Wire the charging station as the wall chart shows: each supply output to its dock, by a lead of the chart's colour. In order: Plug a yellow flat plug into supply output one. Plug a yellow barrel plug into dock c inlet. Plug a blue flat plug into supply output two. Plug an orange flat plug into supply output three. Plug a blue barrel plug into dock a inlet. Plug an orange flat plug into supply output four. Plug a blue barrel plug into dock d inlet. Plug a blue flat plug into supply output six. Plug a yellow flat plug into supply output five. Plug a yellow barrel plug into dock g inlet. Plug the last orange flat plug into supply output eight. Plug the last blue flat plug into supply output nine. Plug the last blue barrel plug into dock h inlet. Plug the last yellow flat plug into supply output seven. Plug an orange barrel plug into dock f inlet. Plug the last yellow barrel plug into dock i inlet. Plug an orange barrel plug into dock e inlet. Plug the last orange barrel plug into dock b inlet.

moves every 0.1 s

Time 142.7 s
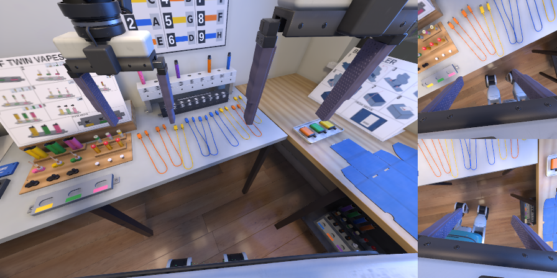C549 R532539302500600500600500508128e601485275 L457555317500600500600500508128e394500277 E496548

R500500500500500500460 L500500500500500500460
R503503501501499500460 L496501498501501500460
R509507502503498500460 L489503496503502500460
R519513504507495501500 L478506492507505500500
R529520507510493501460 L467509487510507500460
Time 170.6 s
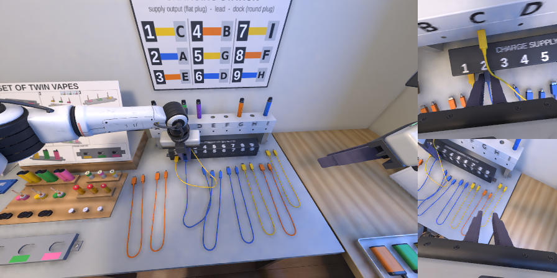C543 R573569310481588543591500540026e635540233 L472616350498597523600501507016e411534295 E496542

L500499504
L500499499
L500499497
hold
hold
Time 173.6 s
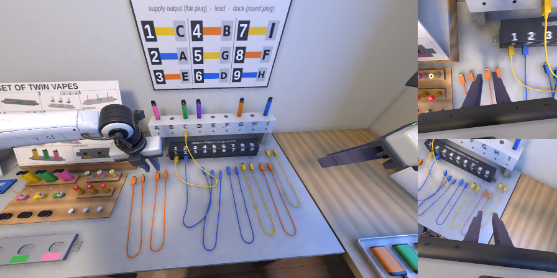C543 R573569310481588543591500540026e635540232 L445610330495597524598501518026e384529277 E496542

L500529501500499500500
L500528501e503511504
L500522500e503508503
L500515500e502505502
L500508499
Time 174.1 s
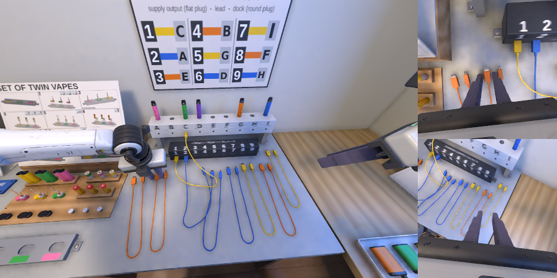C543 R573570310481588543591500540026e635540232 L445621330494597525598501519026e385534279 E496542

hold
hold
L500500501500500500474
hold
hold
hold
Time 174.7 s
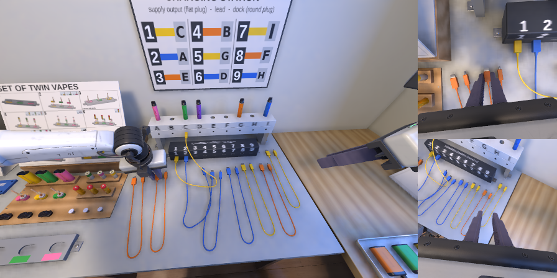C543 R573570310481588543591500541026e635540232 L445621330495597525598501519016e385534279 E496542

hold
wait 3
L502495500
L505489500
L514484502
L525482505500502500500
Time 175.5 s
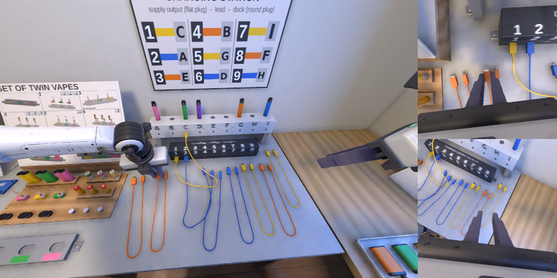C543 R573570310481588543591500540026e635540232 L448617330495597525598500519016e387532280 E496542

L536485508500503500500
L543490512500504500500
L544496514500504500500
L542500515500504499500
L539504515501504499500
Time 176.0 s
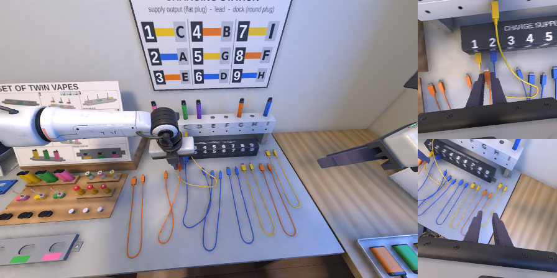C543 R573570310481588543591500540026e635540232 L470612337496597525599501512016e404531292 E496542

L534506516501503500500
L525507516501502500500
L517507515500502499500
L509506511
L504504508
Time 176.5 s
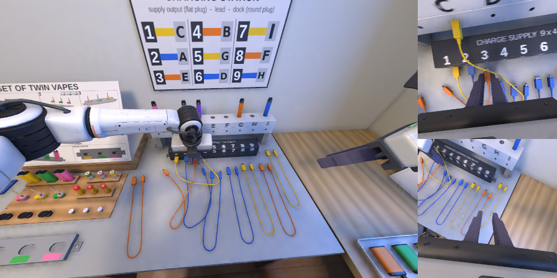C543 R573570310481588543591500540026e635540232 L483616345498597525600500508016e418535297 E496542

L501502504
hold
hold
hold
L499500503501501500500
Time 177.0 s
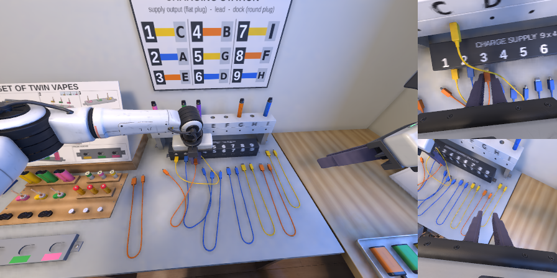C543 R573570310481588543591500541026e635540232 L483616346498597525600500508016e418535297 E496542

L499500505
L499500508
L500500510
L500500511
L499500513501500500500
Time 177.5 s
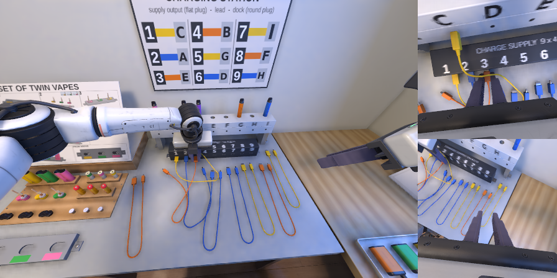C543 R573570310481588543591500540026e635540232 L482616350498597524600500507016e419536298 E496542

L498500513
hold
L499500503
L499500498
L499500497
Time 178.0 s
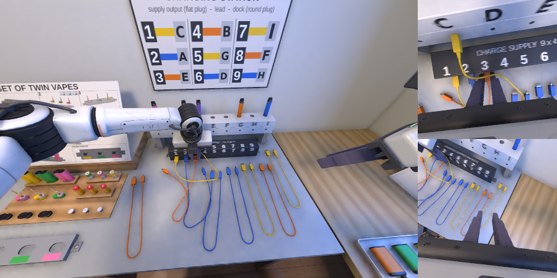C543 R573570310481588543591500541026e635540232 L482616350498596526600500507016e419535297 E496542

hold
hold
L500500497499500501510
L500499497
L500498495
L500497492
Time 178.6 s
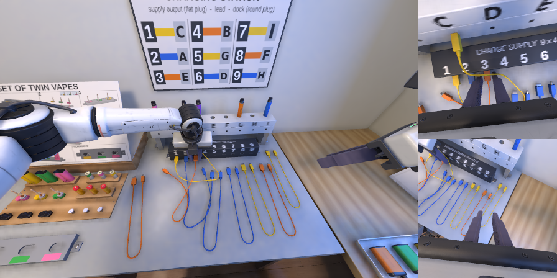C543 R573570310481588543591500540026e635540232 L482616349498597526600500507026e419535297 E496542

L501495488500497500500
L504495483500494500496
L508497480500491500500
L511500479499488500500e513496503
L514502481499488501500
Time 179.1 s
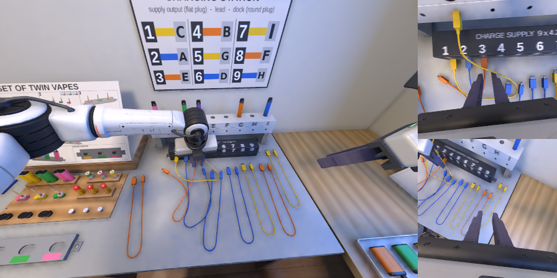C543 R573570310481588543591500541026e635540232 L486614340494597525598500520022e421533297 E496542

L515503484499489500500
L512502489499491500500
L508502494500495500500
L504501497500498500500
hold
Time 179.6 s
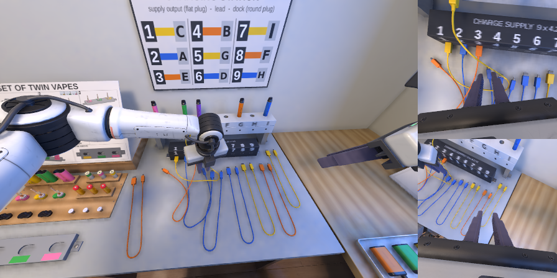C543 R573570310481588543591500540026e635540232 L491615335490597524594501534022e427533299 E496542

hold
hold
hold
L503501496500500499495
L506502493
L505506494
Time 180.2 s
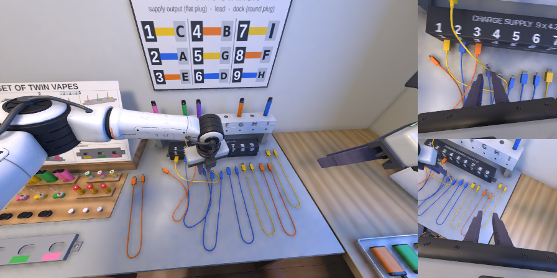C543 R573570310481588543591500541026e635540232 L492615333492597524594500534022e427533299 E496542

L503510498500499500500
L500509504
L497507509
L497506509
L497507507
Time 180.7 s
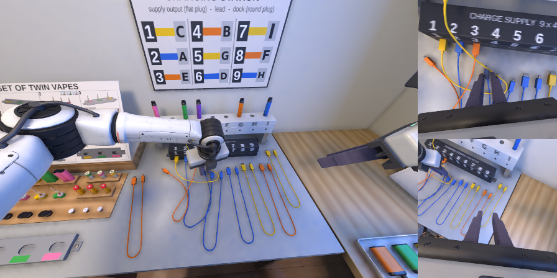C543 R573570310481588543591500540026e635540232 L492620335491597524594500534017e428536299 E496542

hold
L499501501
L500500500501500500483
hold
hold
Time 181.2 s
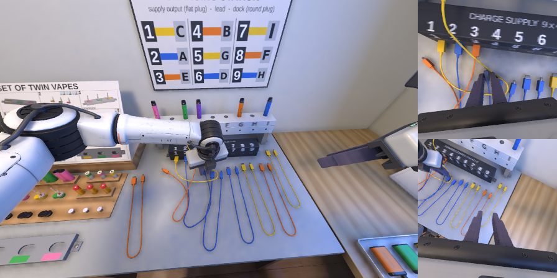C543 R573570310481588543591500540026e635540232 L492621336491597524594500534017e428536299 E496542

hold
hold
hold
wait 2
L500498497
L499494492
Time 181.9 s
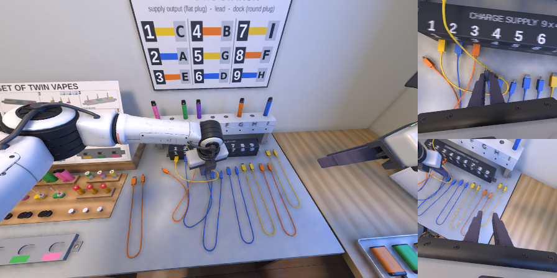C543 R573570310481588543591500540026e635540232 L492620335491597524594500534011e428536299 E496542

L492489488500501500500
L484486486499502500500
L471486489499504500500
L459487494499505500500
L453486501500506500500
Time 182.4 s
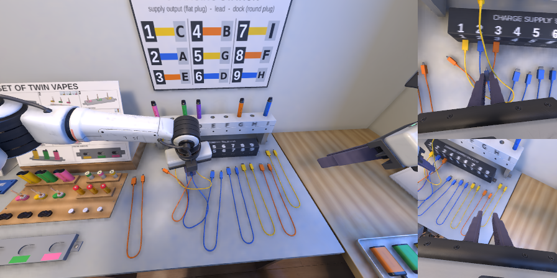C543 R573570310481588543591500541026e635540232 L477613330494597525596499528011e413531295 E496542

L453483508500506501500
L455478516499506501500
L458475521499506501500
L461474526500506500500
L464476530500506500500
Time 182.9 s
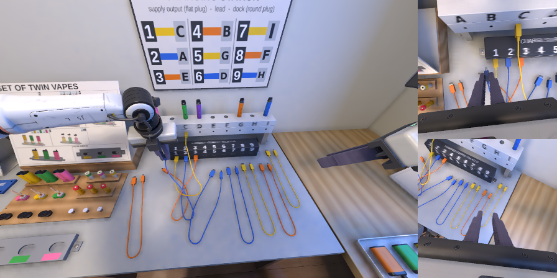C543 R573570310481588543591500541026e635540232 L453600341497597525599499516011e393526285 E496542

L470479535500506501500
L475484538500505501500
L482493534501504500500
L489500527501503500500
L495504517501502501500
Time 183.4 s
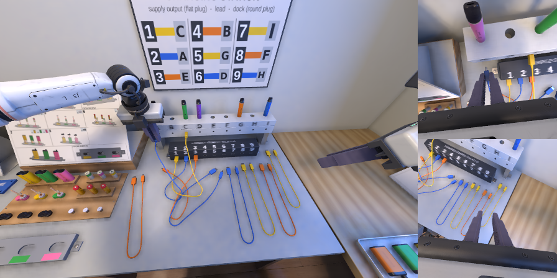C543 R573570310481588543591500540026e635540232 L443595358499597525600499508011e393525285 E496542

L499505509
L500503504
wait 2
L500500500
L500500501
L500499503
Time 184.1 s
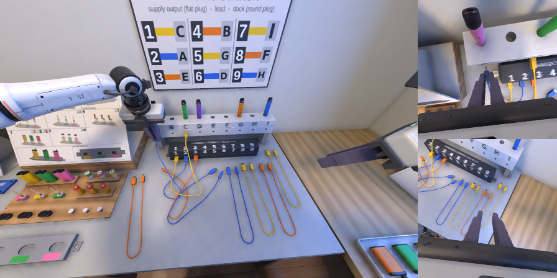C543 R573570310481588543591500541026e635540232 L442596360498597526600500507011e395526286 E496542

L500499506
L499500509
L499500510
L499500513
L499500514
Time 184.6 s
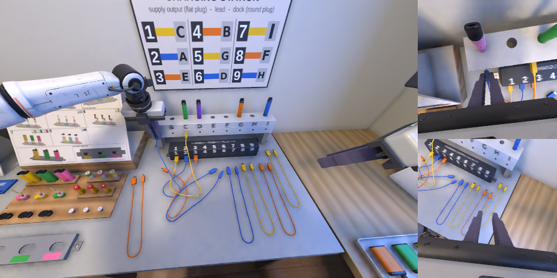C543 R573569310481588543591500540026e635540233 L442596363498597523600500507011e398527288 E496542

L499500513
L499500508
L500500502
L500500498
hold
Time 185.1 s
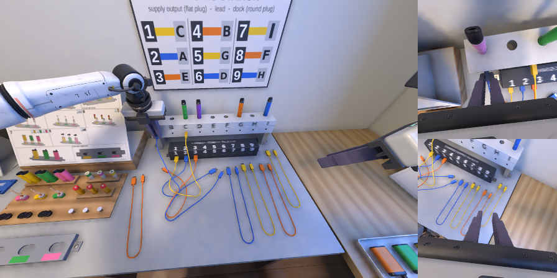C543 R573570310481588543591500541026e635540232 L442596363498597525600500507011e397526287 E496542

hold
L500499499500500500510
hold
hold
L500500499
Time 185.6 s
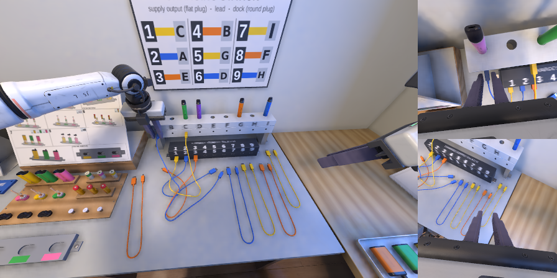C543 R573570310481588543591500540026e635540232 L442596363498597526600500507021e397526287 E496542

L500500499
L500497498
L499493497e498492497
L497490490501499500500e492490493
L493489482502497500506
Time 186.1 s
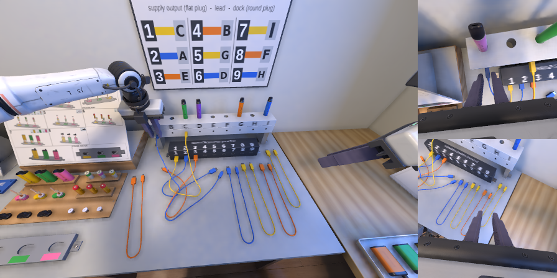C543 R573569310481588543591500540026e635540232 L442593361498596527600500508021e395523285 E496542

L487494472502496500500
L482501464503494500500
L480508461504493500500
L480515461504493501500
L480521463504493501500
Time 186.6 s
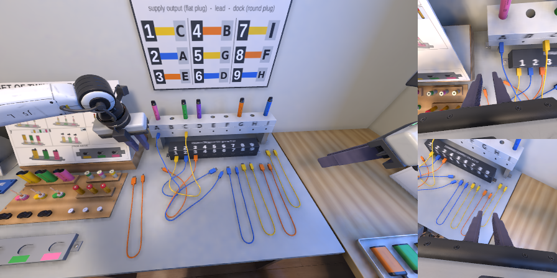C543 R573569310481588543591500541026e635540232 L432594342494594533598500519027e379524272 E496542

L481525464504493501500
L484524467503494501500
L486520472502495501500
L490513480501496501500
L494507488501498501500
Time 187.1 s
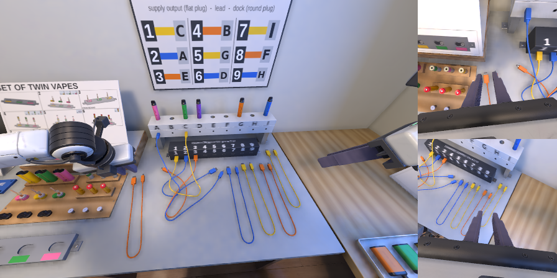C543 R573569310481588543591500541026e635540232 L424605326489592539596499529027e370530259 E496542

L497504495
hold
hold
hold
L499509500
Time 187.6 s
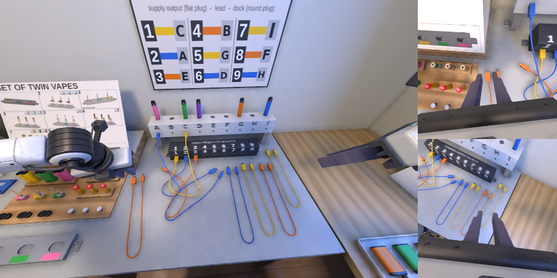C543 R573569310481588543591500540026e635540232 L423606324488591539595500530027e369530258 E496542

L499519500
L499524500
L500524500e503506505
L500520500
L500513500
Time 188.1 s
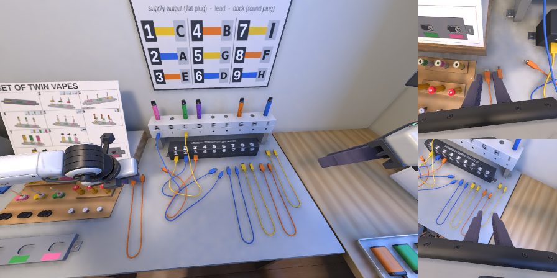C543 R573569310481588543591500540026e635540232 L423618324488591539595500530027e370534260 E496542

L500507499
hold
hold
L500500500500500500473
hold
hold
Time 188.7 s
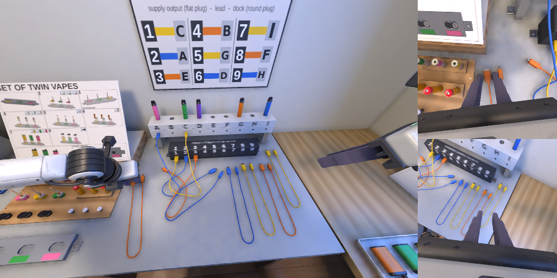C543 R573569310481588543591500541026e635540232 L423620324488591539595500530021e370535261 E496542

hold
hold
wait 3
L502495500
L505489500
L514483498500501500500
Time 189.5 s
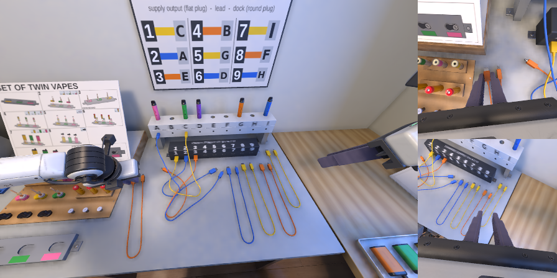C543 R573569310481588543591500540026e635540232 L424618324488591539595500530016e371534261 E496542

L525480496500502500500
L535481493499503500500
L543484490499504500500
L547487491500504500500e526491532
L549491493500504500500e534492535
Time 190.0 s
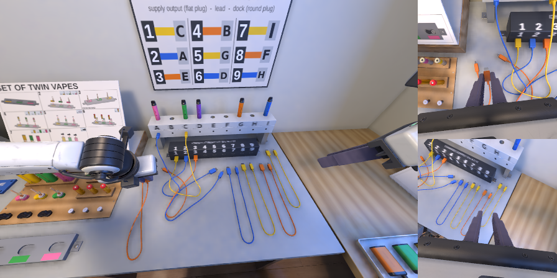C543 R573570310481588543591500540026e635540232 L444608320490591539597500524016e380530274 E496542

L551495496500504500500
L551498500500504499500
L550500503500504499500
L550502507500504499500
L549503512500504499500
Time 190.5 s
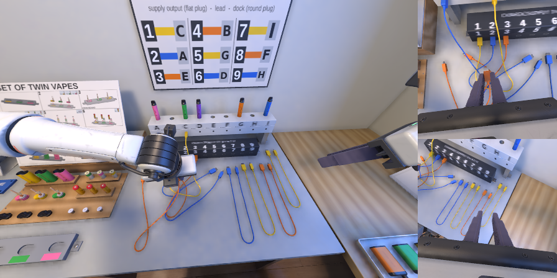C543 R573569310481588543591500540026e635540232 L475607322493592539599500516016e408530294 E496542

L547504517500504500500
L540505523500504500500
L532507528501504499500
L521508533501504498500
L511509535501504499500
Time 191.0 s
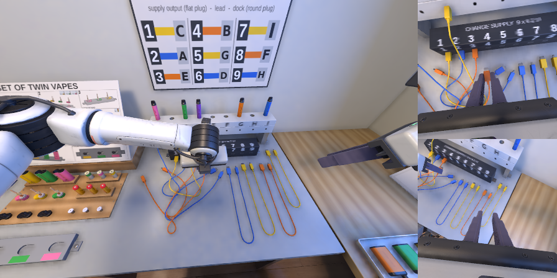C543 R573569310481588543591500540026e635540232 L492610334496592539599500510016e422533298 E496542

L504510531
L500510525501502500500
L498507517
L498504510
hold
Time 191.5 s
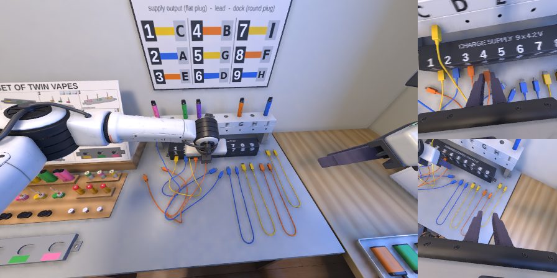C543 R573569310481588543591500540026e635540232 L493615346497592540600500507016e425536298 E496542

hold
hold
L500501503
L500501507
L500501509
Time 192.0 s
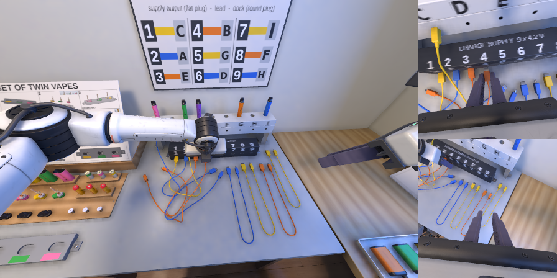C543 R573569310481588543591500540026e635540232 L493615348497592540600500507016e425536298 E496542

L499500510
L499500511
L498500514
L498500514
hold
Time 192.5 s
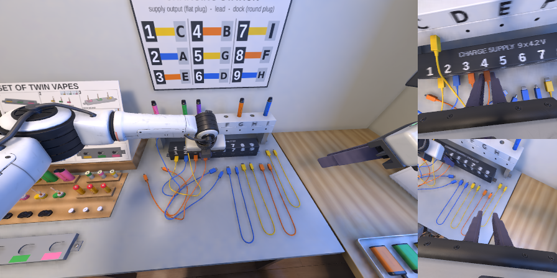C543 R573569310481588543591500540026e635540233 L493615351497592538600500507016e427537299 E496542

L499500504
L499500499
L499500498
hold
L500500498500499500500
